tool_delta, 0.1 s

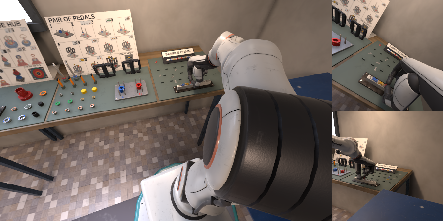R 130 480 568, -6 100 2, -22 -3 98, 0, tips 24 55 154, 26 77 157, 9 63 92, -14 59 83, -29 57 75. Base. Camera 510, -1 78 62, 100 1 0

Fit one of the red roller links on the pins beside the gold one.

R500501503500500500501t501504498i501497499m500500501r500500500l501500501 B500500500
